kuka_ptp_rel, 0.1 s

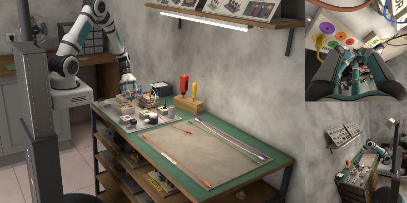R joints -26 36 113 -32 52 147, 485 94 113, -4 -48 -87, -10 -87 49, 5, tips 0 -9 141, 10 -4 146, 8 8 144, -8 8 144, -10 -4 145. Torso joints 750. Base. Camera -352 -1459 817, 50 78 -38, 85 -53 2

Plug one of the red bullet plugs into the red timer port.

PTP_REL {A1 -0.02, A2 0.11, A3 0.01, A4 -0.04, A5 -0.10, A6 0.09}
GRIP(31.3)
SET_thumb({thumb_x 0.0, thumb_y 3.0, thumb_z -3.5})
SET_index({index_x 0.0, index_y -0.5, index_z 1.5})
SET_middle({middle_x 1.9, middle_y -0.5, middle_z 2.0})
SET_ring({ring_x -1.5, ring_y -0.5, ring_z 1.0})
SET_little({little_x 0.1, little_y -0.3, little_z 1.6})
